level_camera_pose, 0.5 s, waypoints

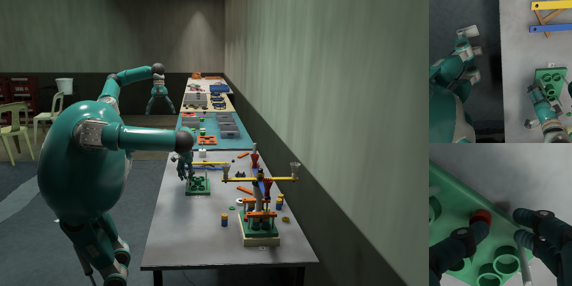R -138 655 1549, 2 100 -1, -67 2 74, 22, tips 0 -19 144, 12 20 147, -12 20 147. L -298 373 1816, 5 98 -19, 100 -6 -4, 126, tips 0 75 145, 12 -74 147, -12 -74 147. Base. Camera 1506, 0 29 96, 100 -1 0
R465664637502600499433502574022t500500500i500500500m500500500 L425593704505598481600494496126t500500500i500500500m500500500 B500500500

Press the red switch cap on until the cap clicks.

R465660637501600500432500574025t500497503 L426593704
